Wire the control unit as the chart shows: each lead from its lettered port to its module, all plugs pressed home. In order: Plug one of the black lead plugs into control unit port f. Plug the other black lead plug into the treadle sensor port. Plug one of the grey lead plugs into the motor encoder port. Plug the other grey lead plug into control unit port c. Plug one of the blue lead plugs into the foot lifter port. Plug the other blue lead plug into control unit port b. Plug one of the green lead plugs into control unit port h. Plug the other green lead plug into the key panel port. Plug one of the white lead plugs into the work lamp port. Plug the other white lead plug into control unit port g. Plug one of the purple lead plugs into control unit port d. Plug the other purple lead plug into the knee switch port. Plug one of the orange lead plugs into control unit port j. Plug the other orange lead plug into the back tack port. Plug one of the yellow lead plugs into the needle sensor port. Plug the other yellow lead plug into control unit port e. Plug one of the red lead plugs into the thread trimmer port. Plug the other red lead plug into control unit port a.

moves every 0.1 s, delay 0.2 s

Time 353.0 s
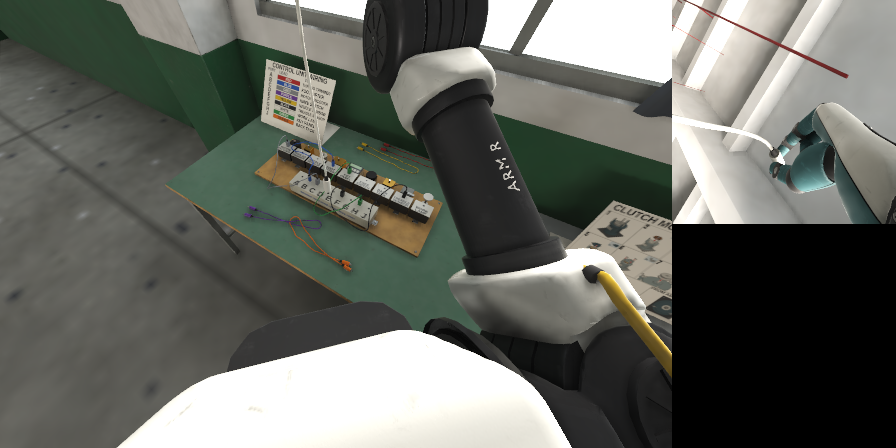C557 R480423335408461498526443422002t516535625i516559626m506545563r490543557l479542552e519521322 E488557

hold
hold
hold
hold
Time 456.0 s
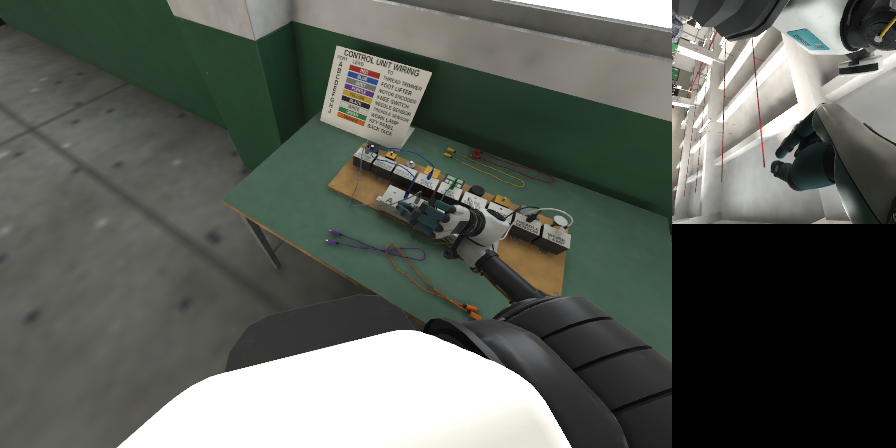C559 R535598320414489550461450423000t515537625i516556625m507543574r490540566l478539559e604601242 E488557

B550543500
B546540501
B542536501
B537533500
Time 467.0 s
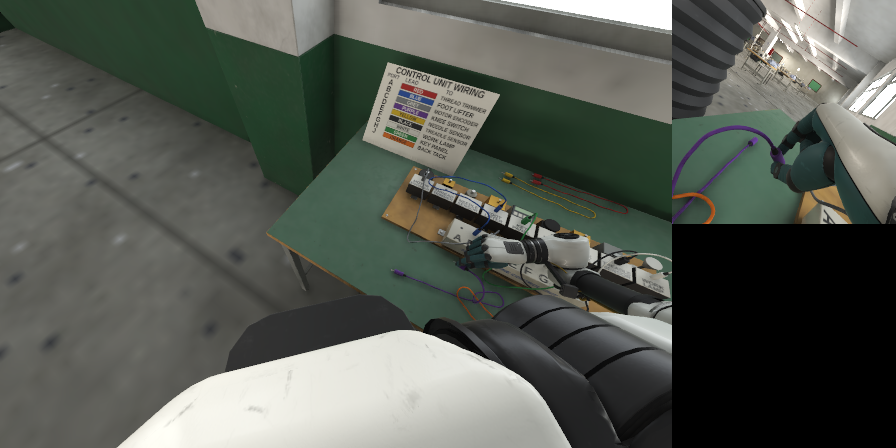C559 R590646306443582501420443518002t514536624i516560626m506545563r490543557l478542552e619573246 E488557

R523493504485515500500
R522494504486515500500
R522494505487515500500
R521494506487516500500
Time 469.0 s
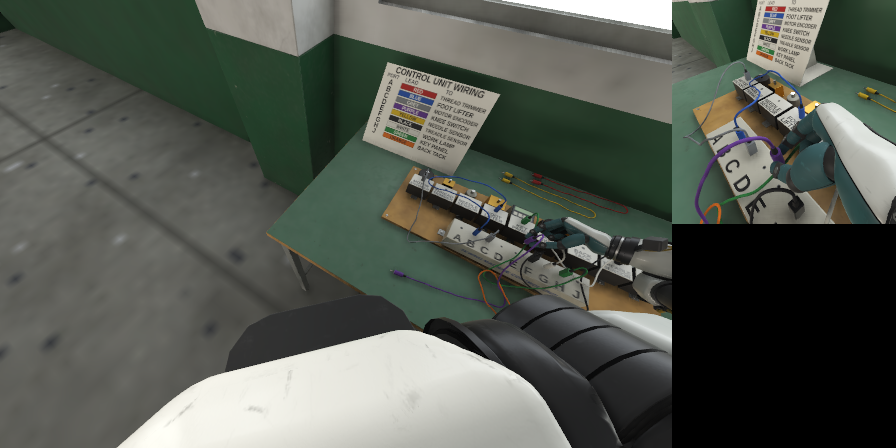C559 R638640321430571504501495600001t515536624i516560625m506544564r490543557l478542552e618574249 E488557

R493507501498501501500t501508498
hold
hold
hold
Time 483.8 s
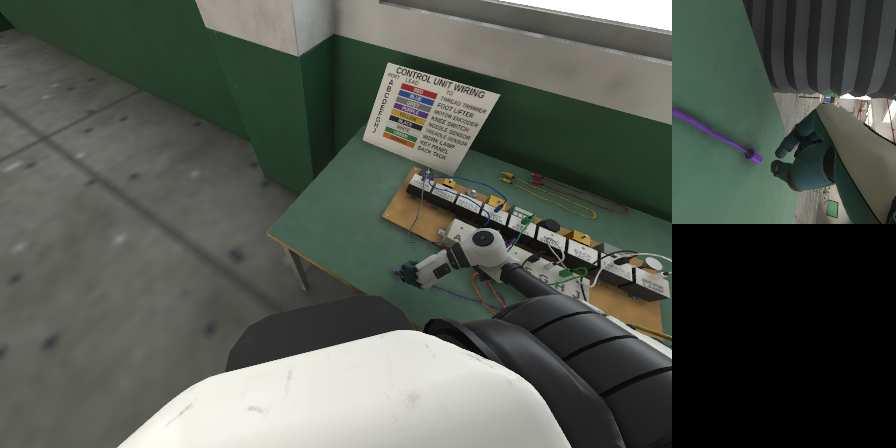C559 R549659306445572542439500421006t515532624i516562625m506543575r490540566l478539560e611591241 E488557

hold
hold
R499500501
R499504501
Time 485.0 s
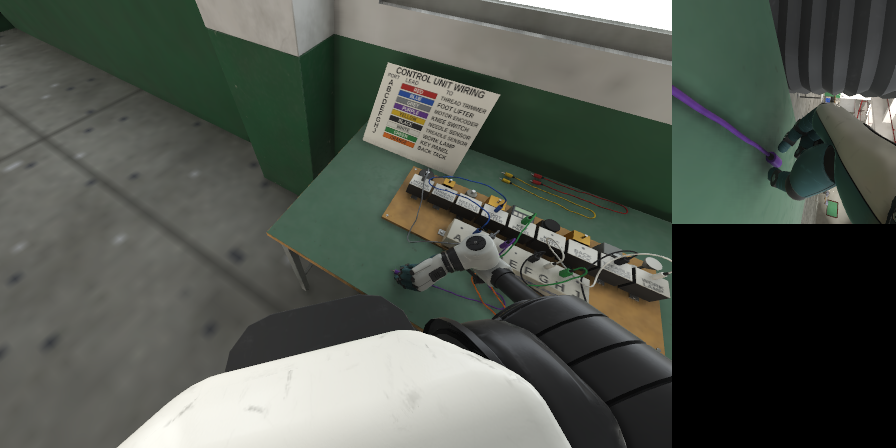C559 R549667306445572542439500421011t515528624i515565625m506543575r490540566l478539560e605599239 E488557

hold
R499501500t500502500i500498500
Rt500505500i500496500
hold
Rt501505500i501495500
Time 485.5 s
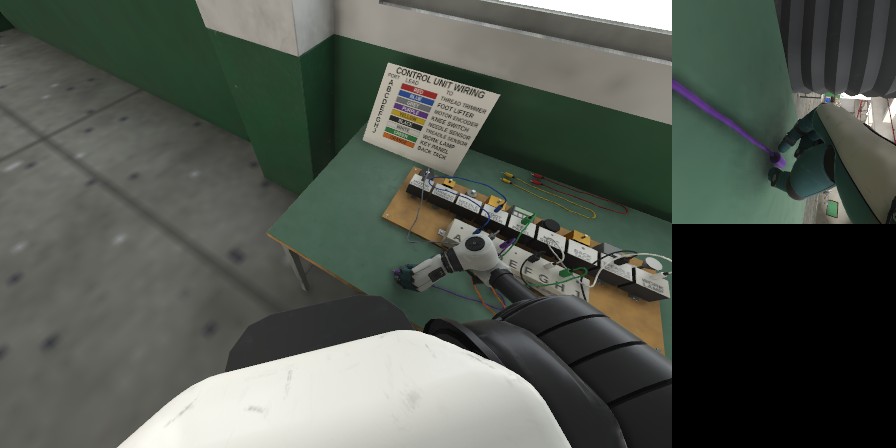C559 R549668306445572542439500420008t514531624i515564626m506543574r490540566l478539560e604600239 E488557

Rt501504500i501494500
Rt500504500i501494500
Rt500505500i501492499
Rt500503499i501493498r500500499
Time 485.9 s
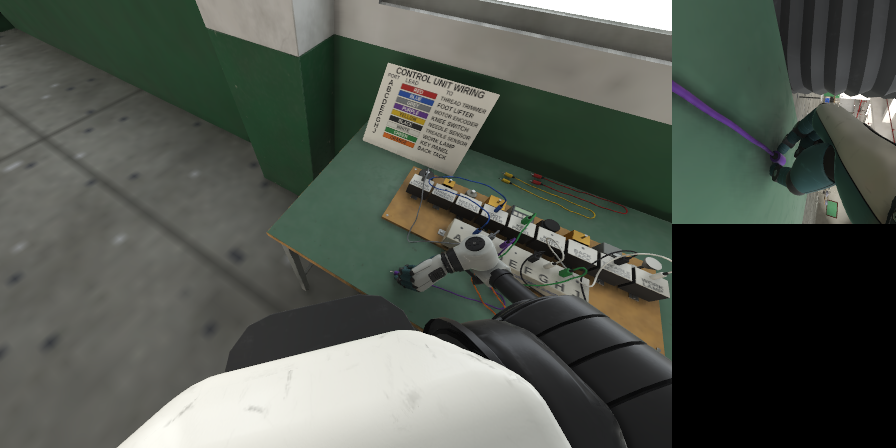C559 R549667306444572542439500420004t515534625i515562627m506543574r490540566l478539560e604600240 E488557

Rt501509497i502487496m500500497r500500497l501500498
Rt502515494i503481493
Rt502515494m500500497r500500497l501501497
Rt501515495i503480493m500500497r500500497
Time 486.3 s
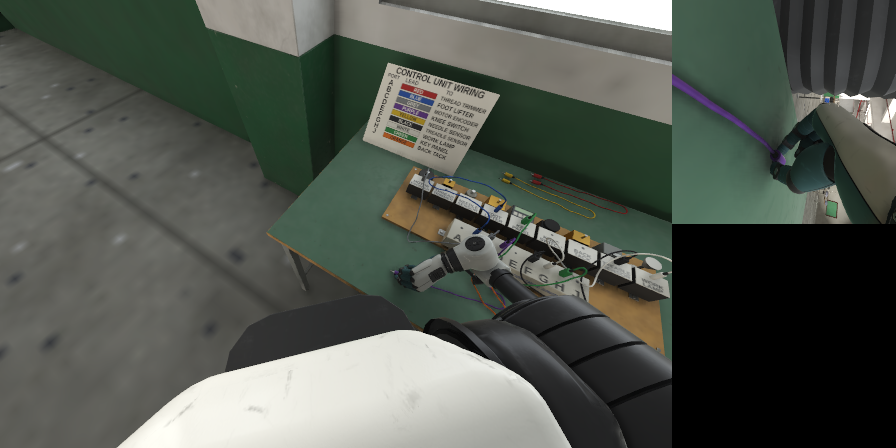C559 R549667306444572542439500420001t515537624i515561626m507544572r490540564l479539558e604600240 E488557

Rt501514495m500500497r500500497l501500498
Rm500500497r500500497l500500498
Rm500500497r500500497l500500498
R500500502
R500498502m500500497r500501497l500501498
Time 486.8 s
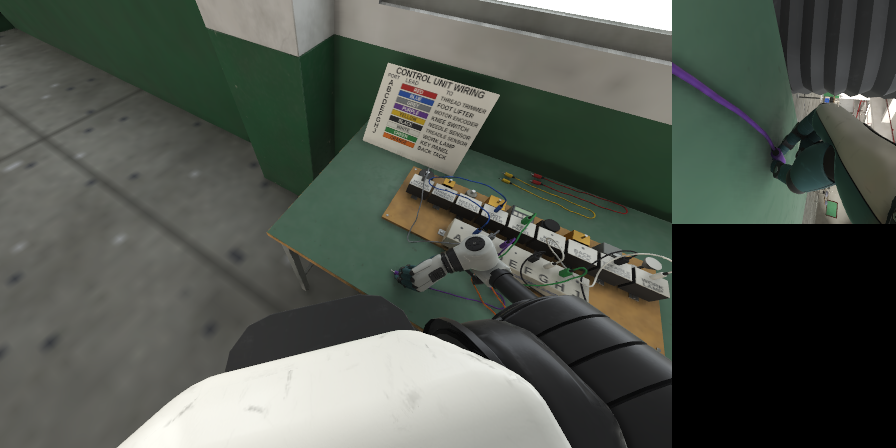C559 R549667306444572542439500420000t516537624i515561626m507544569r490540560l479540555e604600240 E488557

R499497501
R499494501t500512496i503483494m500500497l500501498
R501488501t500507498i502488496m500500497r500501499l500501498
R502479501t500506499i502490497m500501498
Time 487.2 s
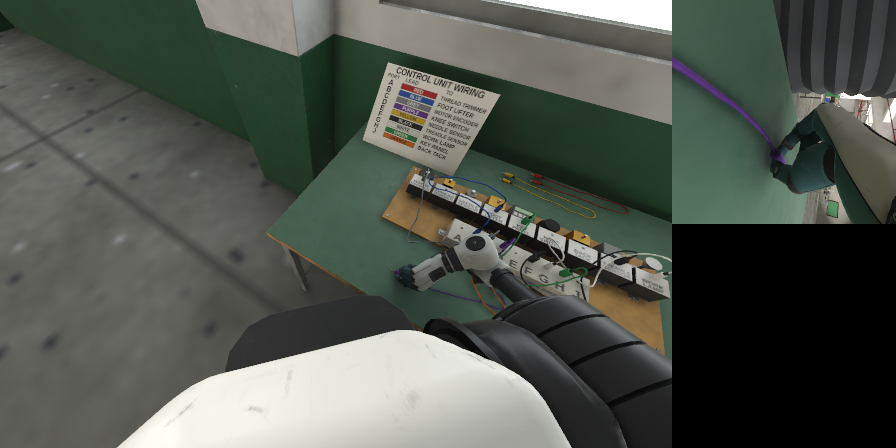C559 R549667306445572542439500421000t516537624i515560626m507544566r490541558l478541553e605599239 E488557

R500469501500499500500r500502499
R497460502498497501500t500508498l501500500
R495456502496495503500m500500501
R495454502495493503500t500510497i501489497
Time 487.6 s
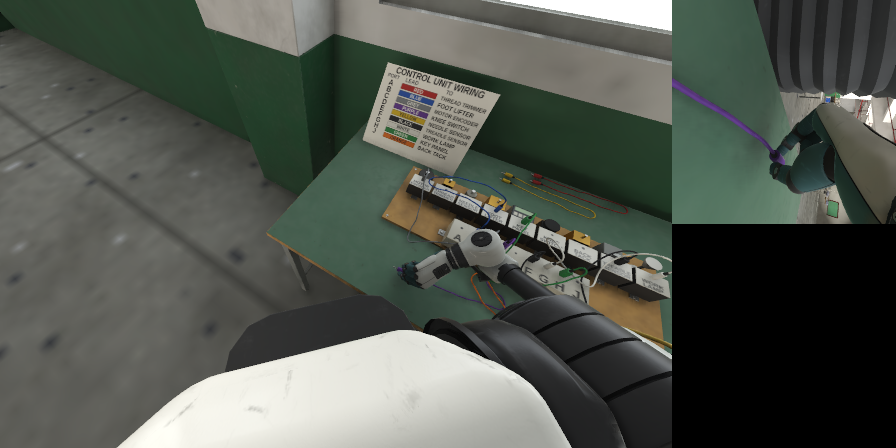C559 R550658307445572542440500420002t515535625i516559626m507545563r490542556l478542551e612588243 E488557

R495455501494492503500t500512496i501488496m499500500
R495458501494492503500t501513495i502486495m500500499
R495463501494493503500t501515495i503484494
R495470501495494502500t501516494i503483493
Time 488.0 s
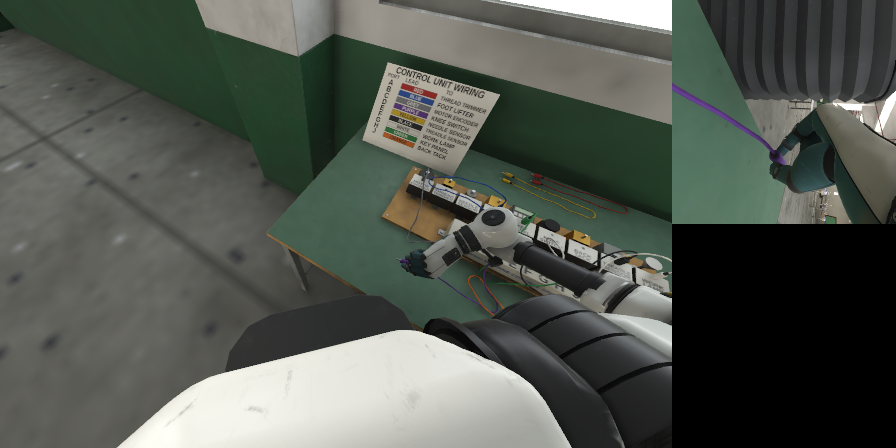C559 R548640307438573531448492415002t515535625i516559626m506545564r490543556l479542551e619572253 E488557

R495478501496495501500t501517494i503483493
R496486501t501512496i502488496e501489509
R498493500t500508498i501492498e500492507
Re500496503
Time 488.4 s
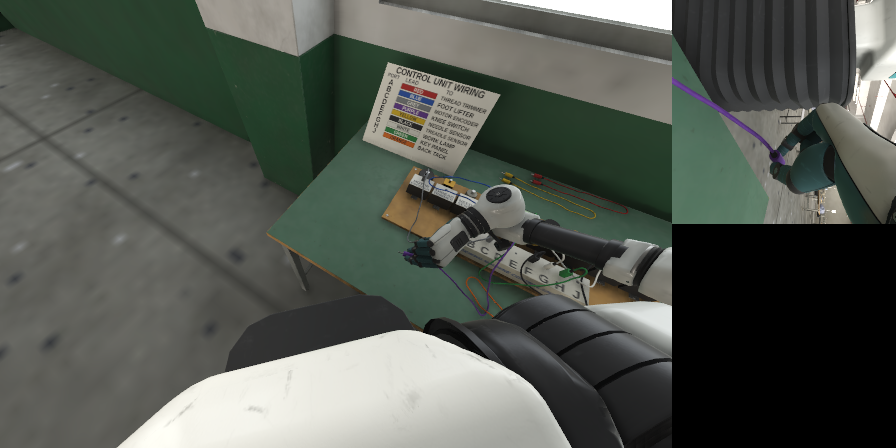C559 R546630307435573521455485412001t515535624i516559626m507545563r490543556l479542551e620563260 E488557

Rm500500501e500501500
R499499500500500500500e500502500
Re500502500
hold
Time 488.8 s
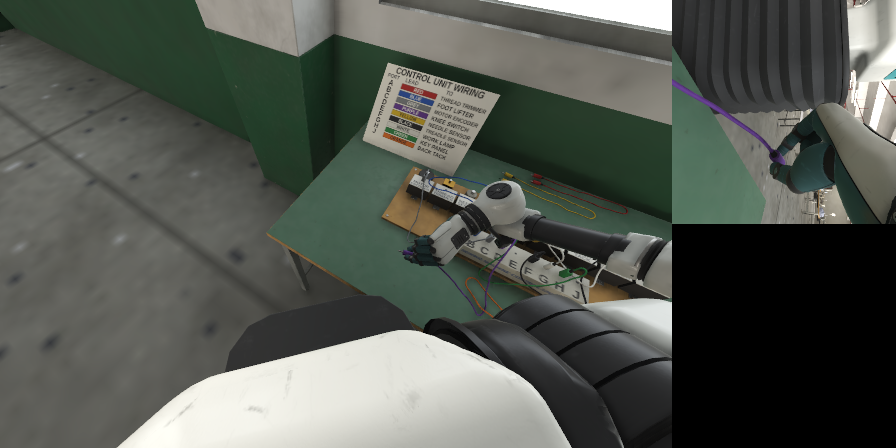C559 R546629307435573521455485412002t515535625i515560626m507545563r490543556l479542551e621561261 E488557

hold
hold
B497498500
B493495500
B489491500
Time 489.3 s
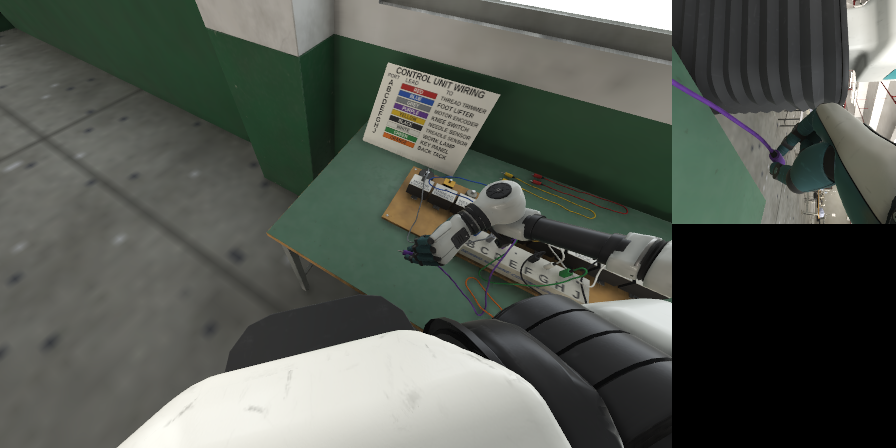C559 R546629306435573520455485412002t515535625i515560626m507545564r490543556l479542551e621562260 E488557

B485488500
B481484501
B476481501
B473479501
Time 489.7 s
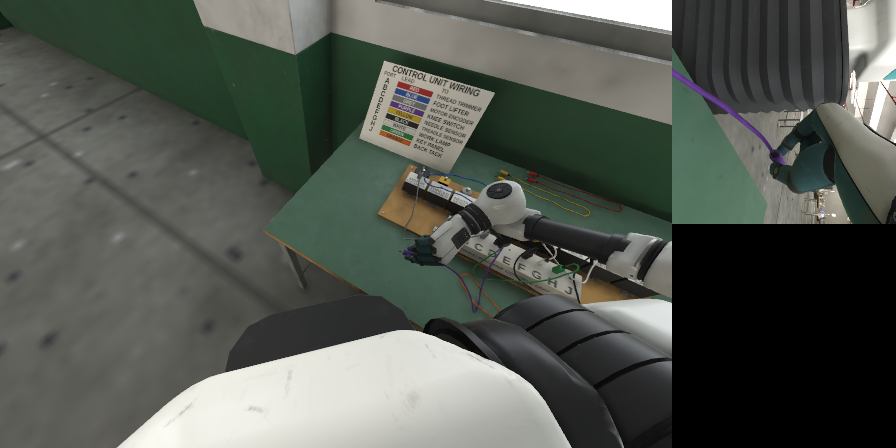C559 R546629307435573520455485412002t515535625i515560626m507545564r490543556l479542551e621562260 E488557

B470477501
B468474501
B465472501
B464472501
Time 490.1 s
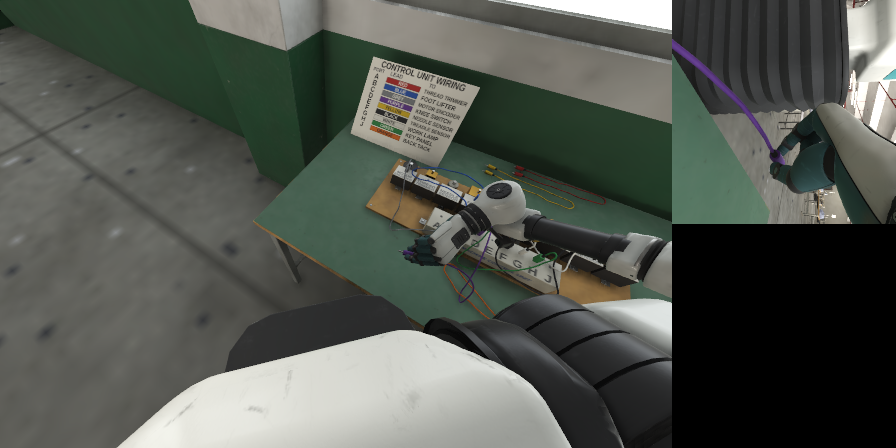C559 R546629307435573520455485412002t515535625i515560626m507545564r490543556l479542551e621562260 E488557

B462471501
B461469500
B461469501
B462469501
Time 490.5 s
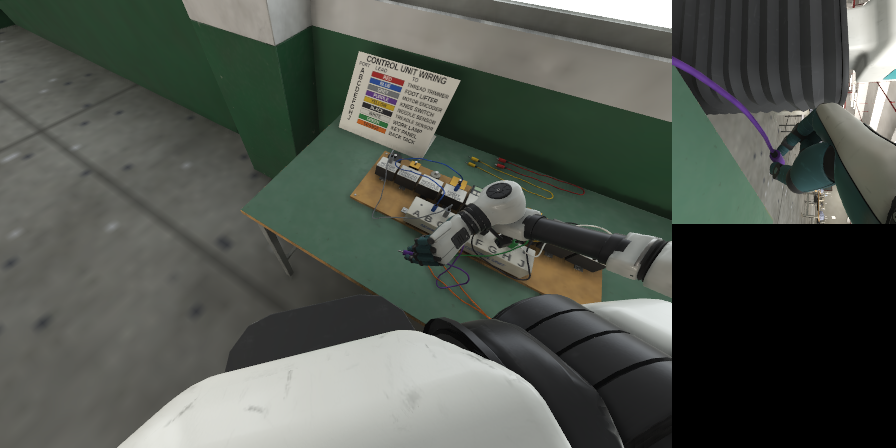C559 R546629307435573521455485412002t515535625i515560626m507545564r490543556l479542551e619562262 E488557

B462470501
B464471501
B465473501
B467474501
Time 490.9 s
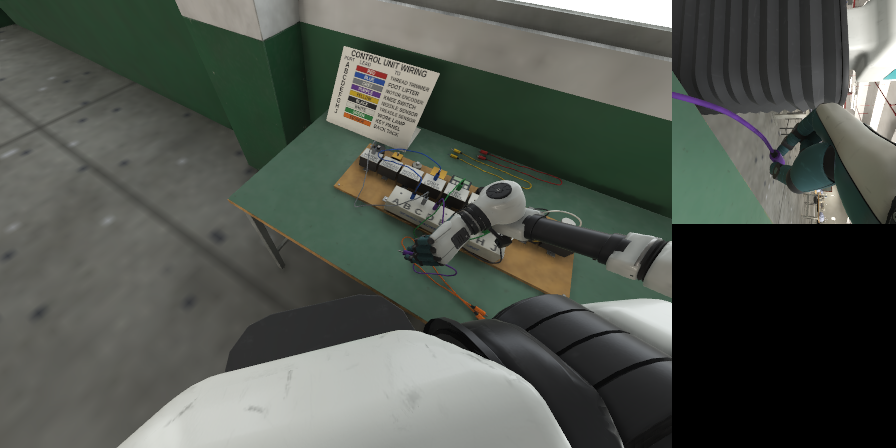C559 R546629307434573521455485412002t515535625i515560626m507545564r490543556l479542551e618562262 E488557

B470476501
B473479501
B477482500
B480484500
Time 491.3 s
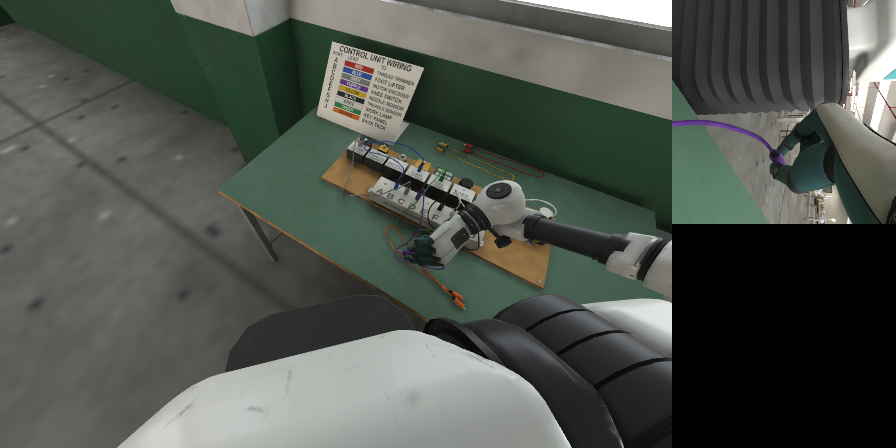C559 R546629307434573521456485412002t515535625i515560626m507545564r490543556l479542551e620562261 E488557

B484487500
B489491501
B493495500
hold
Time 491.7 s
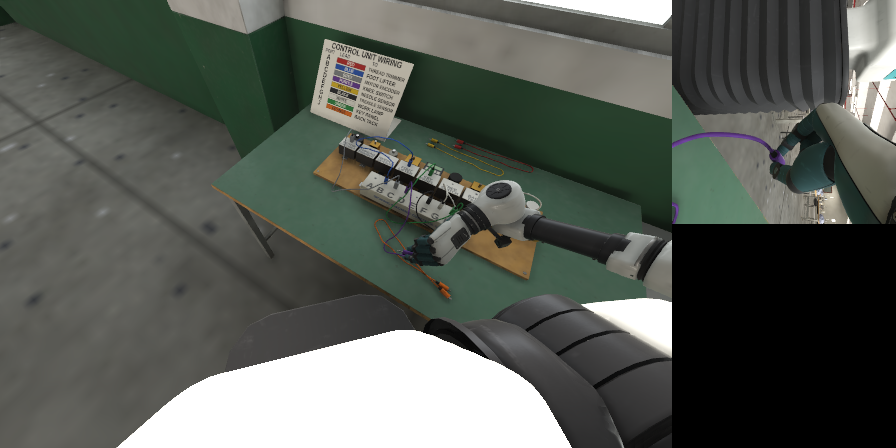C559 R546629307434573521455485412002t515535625i515560626m507545564r490543556l479542551e620561261 E488557

hold
hold
hold
hold
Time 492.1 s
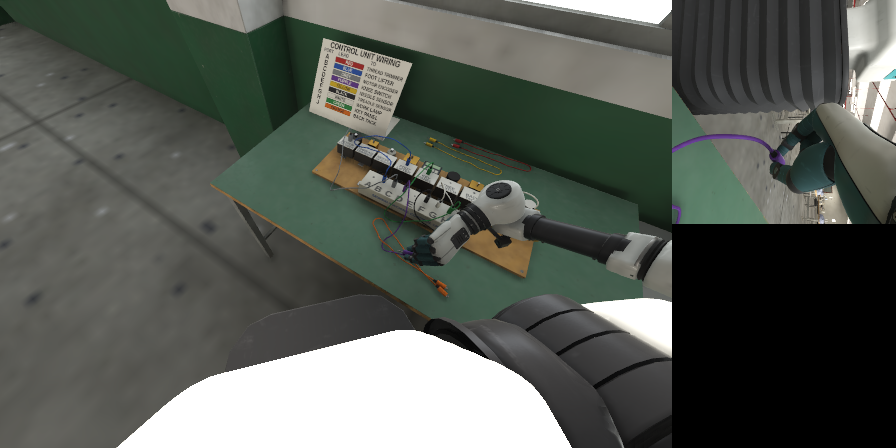C559 R546629307435573521455485412002t515535625i515560626m507545564r490543556l479542551e621561261 E488557

hold
hold
hold
hold
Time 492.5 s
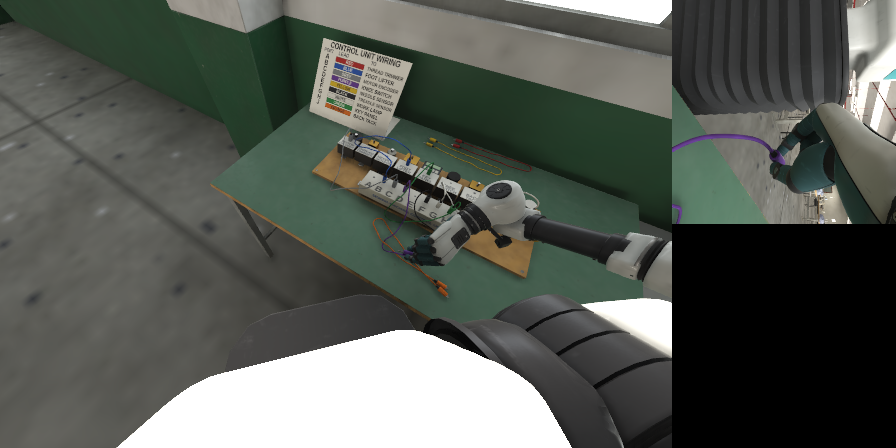C559 R546629307435573521455485412002t515535625i515560626m507545564r490543556l479542551e620562261 E488557

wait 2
R501499502502498497500e500491507
R504498505504495495500
R507497509507492492500
R508497511508490490500
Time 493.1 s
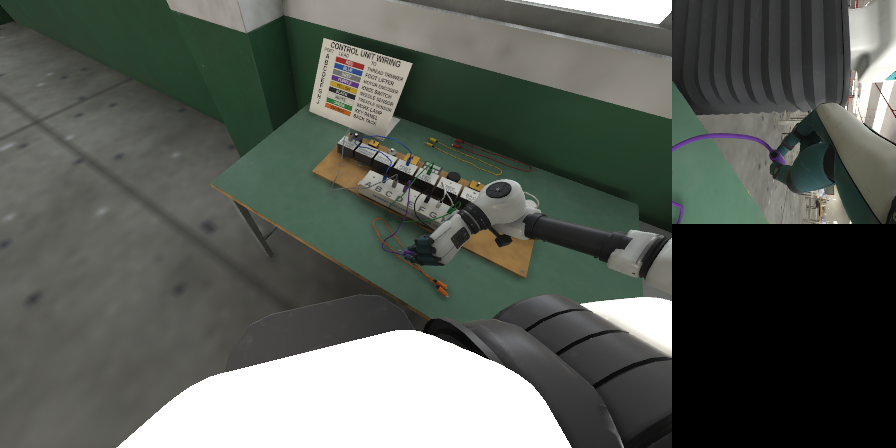C559 R547629308436574521458489410002t515535625i515560626m507545564r490543556l479542551e620558264 E488557

R510496513509489489500
R511496514509488488500
R513495516510488488500
R513494516511488488500
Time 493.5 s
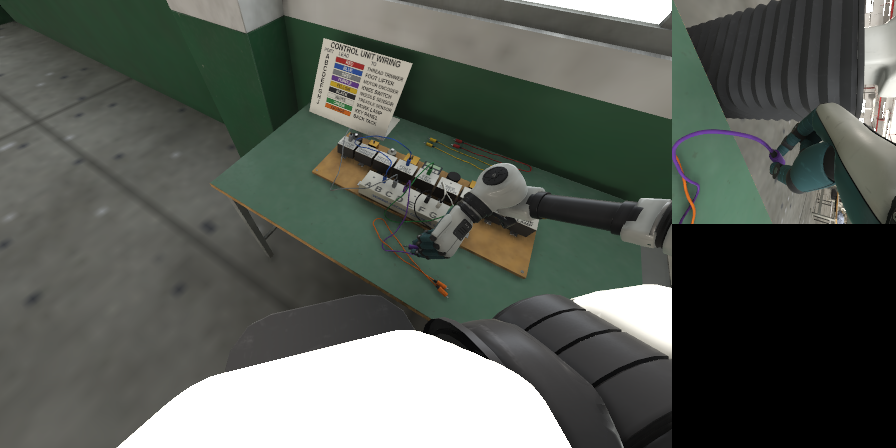C559 R552628313446581521474507404002t515535625i515560626m507545564r490543556l479542551e619547272 E488557

R513492517511488488500
R513491517510487487500
R514490519510487487500
R513489520510487488500
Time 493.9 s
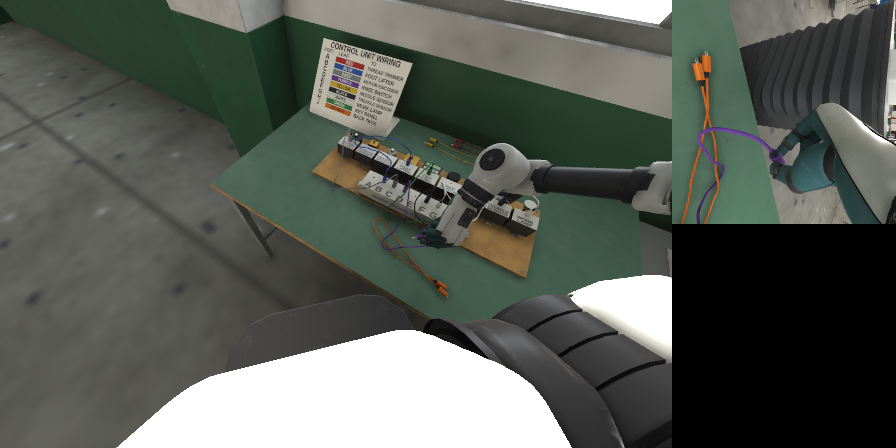C559 R559626320456586525493524403002t515535625i515560626m507545564r490543556l479542551e615537279 E488557

R514488520510488488500
R514487520510487488500
R514486521510487488500
R515484522510487487500
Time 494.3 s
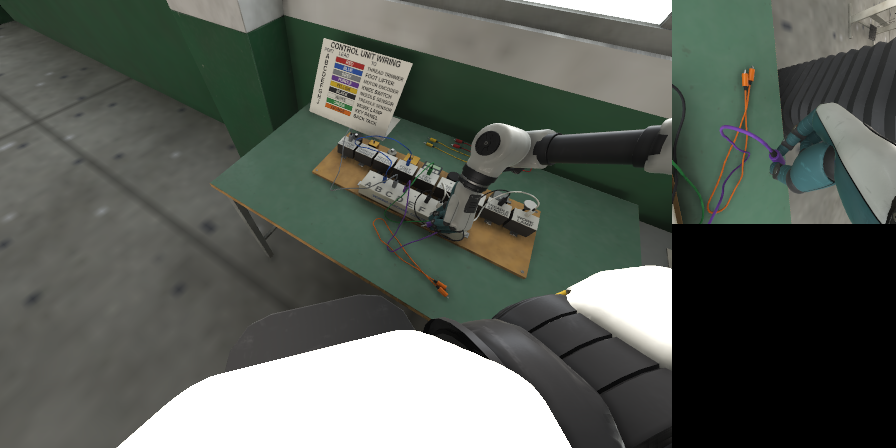C559 R564622328465589529513536407002t515535625i515560626m507545564r490543556l479542551e611527284 E488557

R515483523509488487500
R516482524509488487500
R516481525510487488500
R517479525510487488500
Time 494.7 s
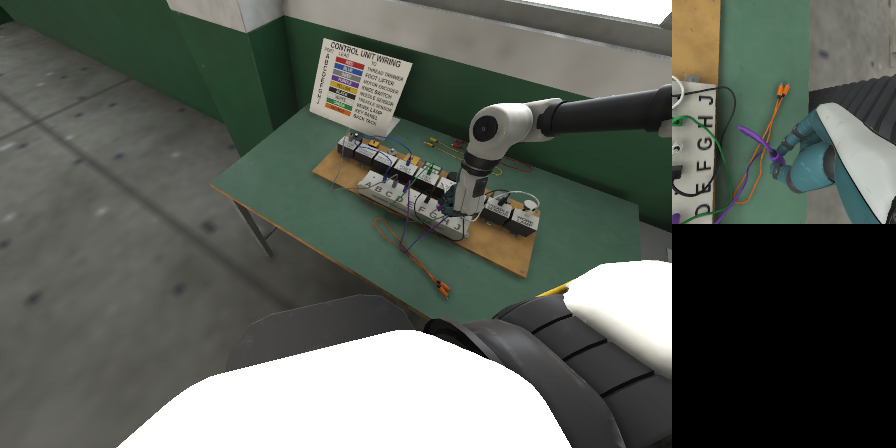C559 R572615339476590536538543418002t515535625i515560626m507545564r490543556l479542551e605517287 E488557

R518478525510488487500
R519477527510488486500
R519477527510488487500
R521476528510488487500
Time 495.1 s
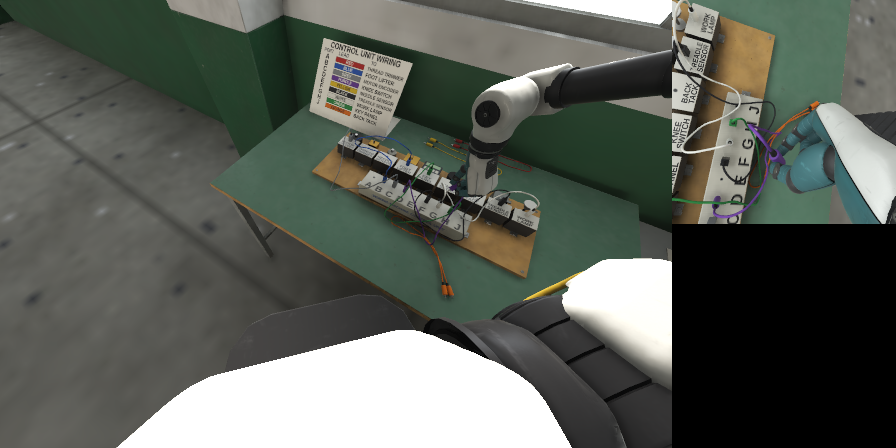C559 R579608348483588544557545431002t515535624i515560626m507545564r490543556l479542551e601510288 E488557

R523476528510489486500
R524477528510489486500i502490496l500500501
R524477529510489486500i502490497
R524477530510489486500t500509497i502489496
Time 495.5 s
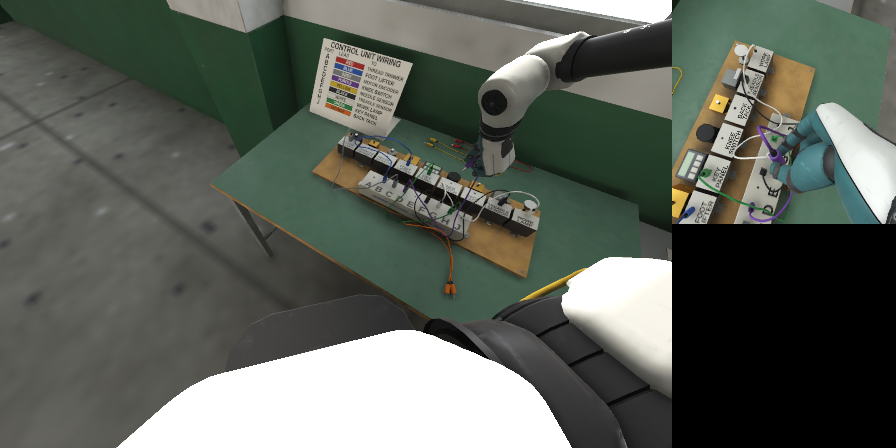C559 R589599360491584553575541448002t515535625i516560626m507545564r490543556l479542551e598506288 E488557

R524478529510489486500i501490497
R524479529510489486500t500510496i502488496m500500499l500500499
R523480529509489486500t500512496i502487496
R521481528509488486500t500514496i502485495
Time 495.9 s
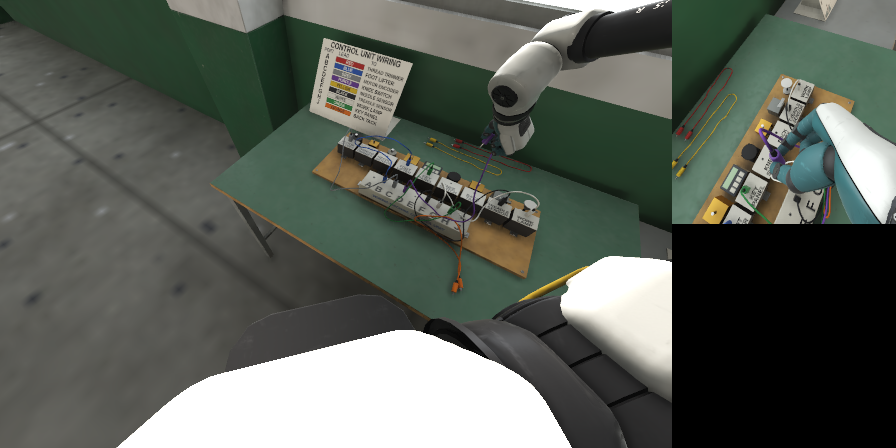C559 R600590373497577563589531466002t515535624i516559626m507545564r490543556l478542552e597504288 E488557

R519482526509488486500t500515495i502484494
R517484524508488487500t500517494i503482493
R514487520506490489500t501516494
R511489517505491490500
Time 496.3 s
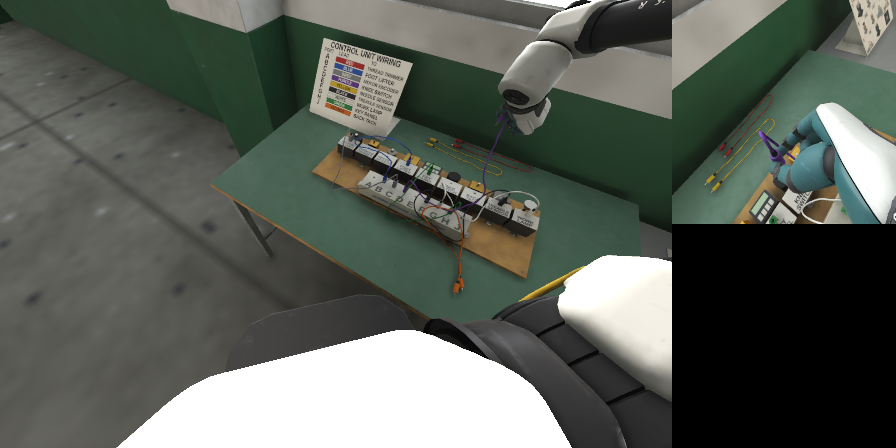C559 R608584385500570571597516484001t515536624i516559626m507545563r490543556l478542551e595504290 E488557

R508491513504493492500
R505493509503494494500t500511497i502487496
R502495504t500507498i501491497
hold
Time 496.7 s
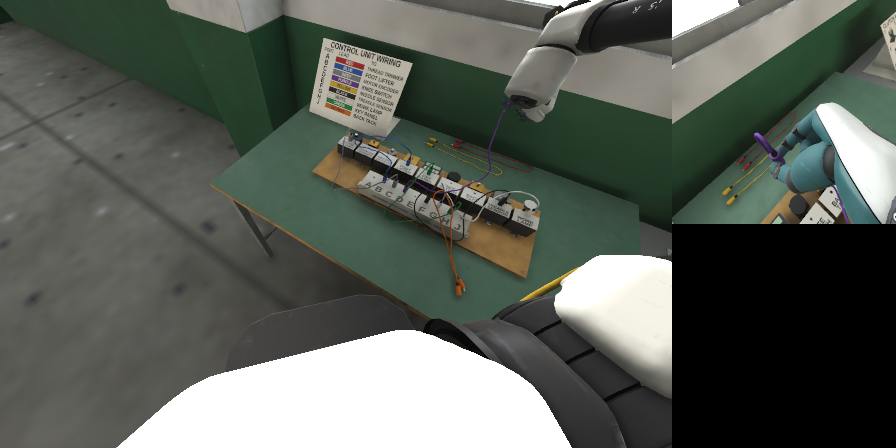C559 R612581391499566575600506496001t515536624i516559626m507545563r490543556l478542551e595505291 E488557

Rl501500501
Rm500500501
hold
hold
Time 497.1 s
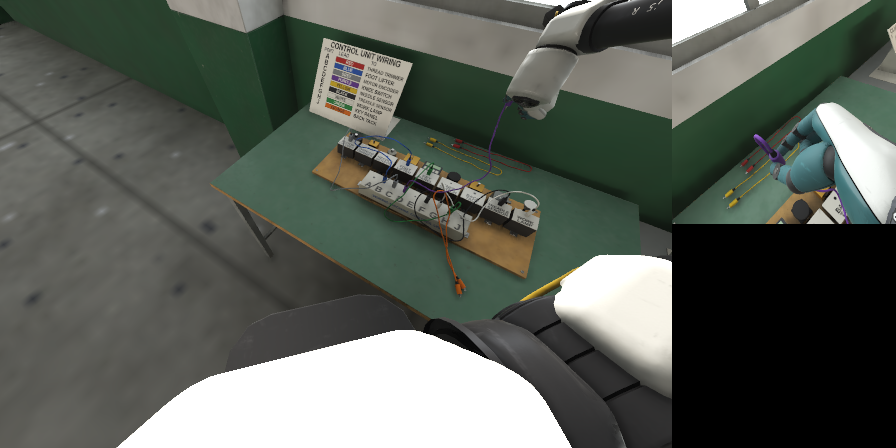C559 R612580391499566575600505497002t515535624i516559626m507545563r490543556l479542552e595505291 E488557

hold
R499497497
hold
hold
hold
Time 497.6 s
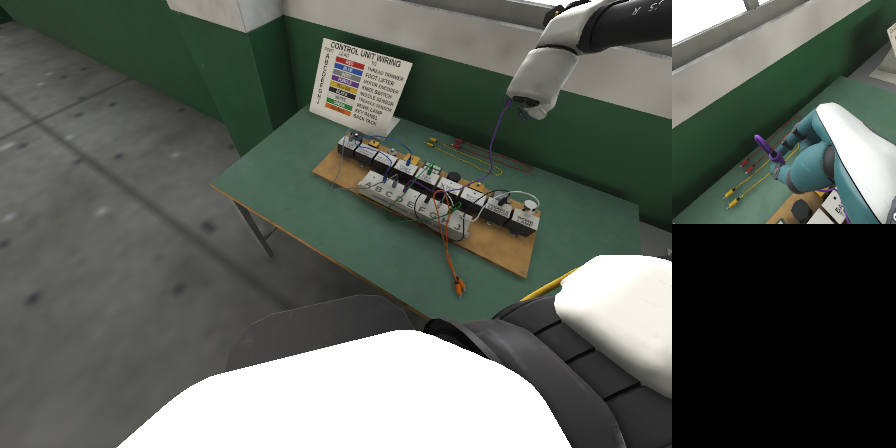C559 R612580391499566575600505497002t515535624i516559626m507545564r490543556l479542552e595505290 E488557

hold
B498498502
B493495506
B488492510
B483489515
